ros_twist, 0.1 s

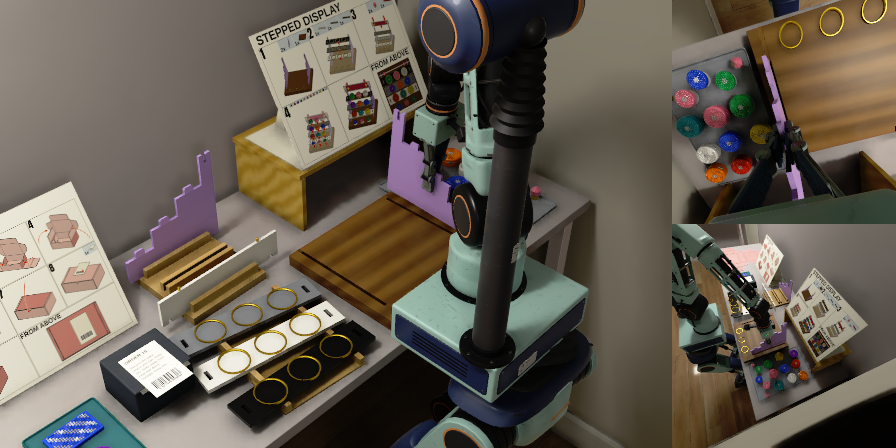R 328 -216 130, 7 1 -100, 0 100 1, 5. Base. Camera -635 1023 1206, 56 -56 -61, -71 -70 -1

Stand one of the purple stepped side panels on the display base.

twist: {linear: {x: -0.001, y: 0.008, z: -0.017}, angular: {x: -0.03, y: -0.01, z: 0.00}}
gripper: {position: 0.000}
cmd_vel: {linear: {x: 0.000, y: 0.000}, angular: {z: 0.00}}
